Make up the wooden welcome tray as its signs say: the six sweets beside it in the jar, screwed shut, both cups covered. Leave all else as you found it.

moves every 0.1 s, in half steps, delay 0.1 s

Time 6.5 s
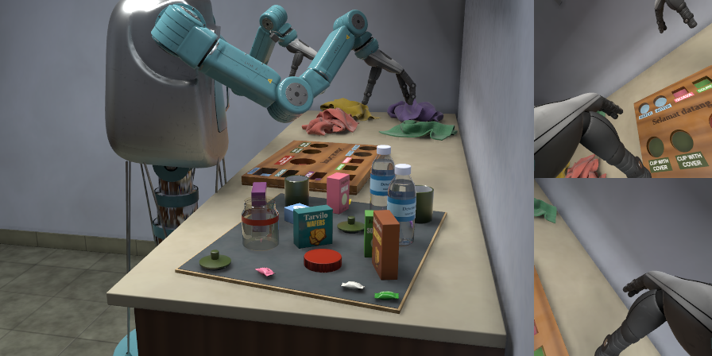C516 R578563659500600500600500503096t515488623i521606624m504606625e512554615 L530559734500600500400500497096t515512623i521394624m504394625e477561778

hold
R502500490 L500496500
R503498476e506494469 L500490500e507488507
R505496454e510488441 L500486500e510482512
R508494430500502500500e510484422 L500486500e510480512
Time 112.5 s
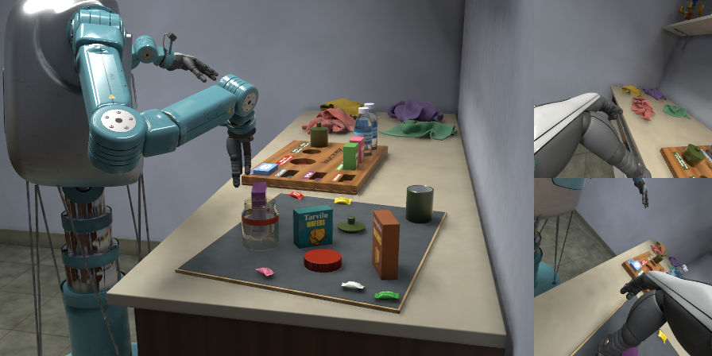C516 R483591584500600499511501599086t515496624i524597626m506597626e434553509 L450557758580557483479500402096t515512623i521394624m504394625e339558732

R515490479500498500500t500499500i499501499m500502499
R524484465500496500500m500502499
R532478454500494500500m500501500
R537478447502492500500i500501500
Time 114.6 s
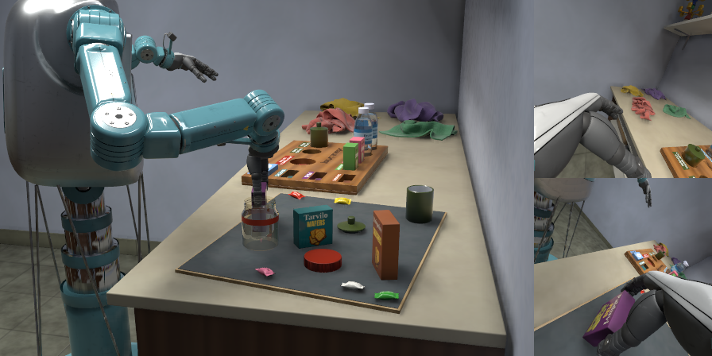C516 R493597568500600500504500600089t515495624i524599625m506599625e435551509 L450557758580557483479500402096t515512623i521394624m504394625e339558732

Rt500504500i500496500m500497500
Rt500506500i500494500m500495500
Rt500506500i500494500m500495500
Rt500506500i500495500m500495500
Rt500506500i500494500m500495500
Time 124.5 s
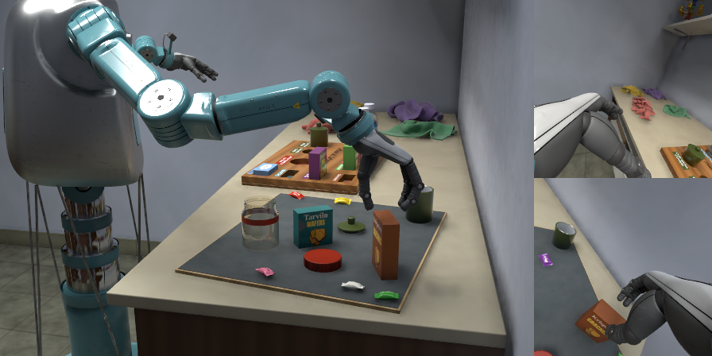C516 R551583507500600500600500506045t515517624i524577625m506577625e457543516 L450557758580557483479500402096t515512623i521394624m504394625e339558732

R500500502
hold
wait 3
R500500502
hold
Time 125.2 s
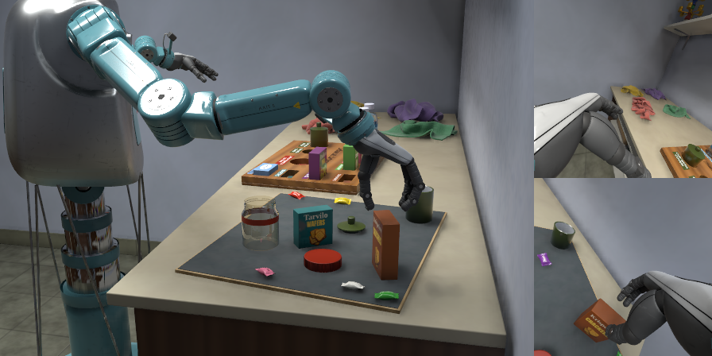C516 R551583507500600500600500505045t515517624i524577625m506577625e457543516 L450557758580557483479500402096t515512623i521394624m504394625e339558732

hold
hold
R500514500
R500528500500498500500
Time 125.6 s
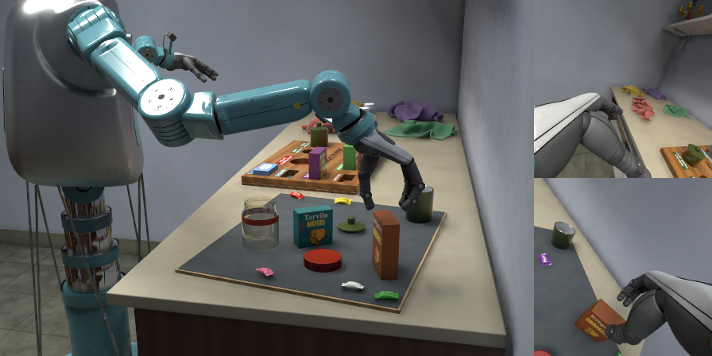C516 R551583507500600500600500505045t515517624i524577625m506577625e457543516 L450557758580557483479500402096t515512623i521394624m504394625e339558732

R500540500
R500544500
R500538500
R500524500
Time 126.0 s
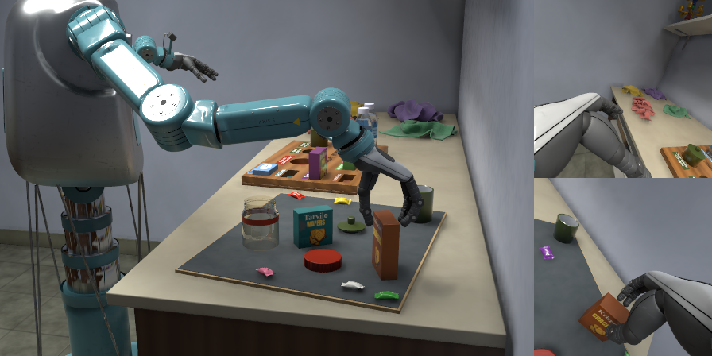C516 R551592507500600500600500506045t515517624i524577625m506577625e457546518 L450557758580557483479500402096t515512623i521394624m504394625e339558732

R500510500
hold
hold
Rt500505500i500495500m500495500
hold
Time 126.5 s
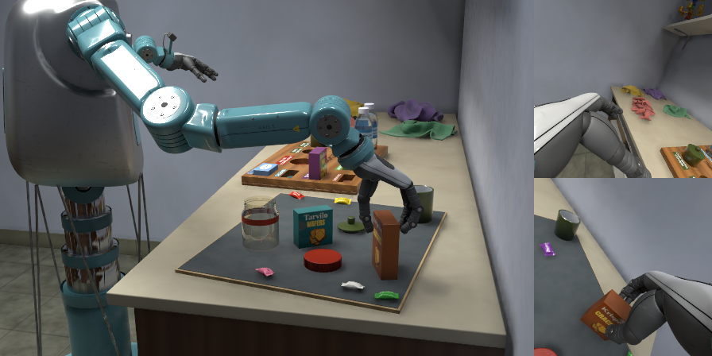C516 R551594507500600500600500506045t515517624i524577625m506577625e457547518 L450557758580557483479500402096t515512623i521394624m504394625e339558732

Rt500505500i500495500m500495500
Rt500504500i500495500m500495500
Ri500495500m500495500
Rt500503500i500495500m500495500
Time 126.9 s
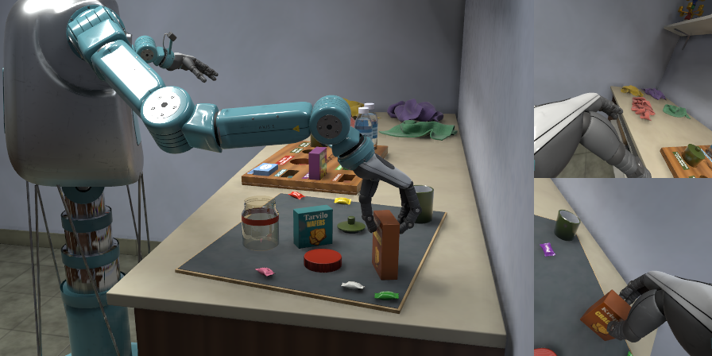C516 R551593507500600500600500506032t515523624i524569625m506569625e457547518 L450557758580557483479500402096t515512623i521394624m504394625e339558732

Rt500504500i500495500m500495500
Rt500499500i500495500m500495500
Rt500502499i500499499m500499499
Rt500507499i499499499m500499499
